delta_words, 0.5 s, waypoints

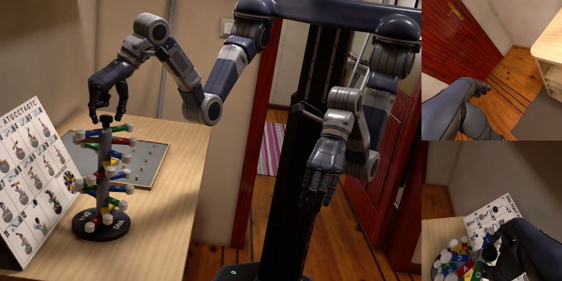R -204 364 1039, 0 100 1, -79 0 -62, 27, tips 15 18 124, 16 76 125, 7 44 69, -10 41 61, -22 40 55. L 292 466 952, 0 100 0, 41 0 91, 96, tips 15 12 123, 21 -106 124, 4 -106 125, -13 -107 122, -28 -104 102. Base. Camera 1417, 4 35 93, 99 -12 0

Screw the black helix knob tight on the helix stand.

R left 1 down 1 ccw 62 tipright 1 close 3t500503500i499497500m499499505r500499505l501499505 L right 0 tipaway 0
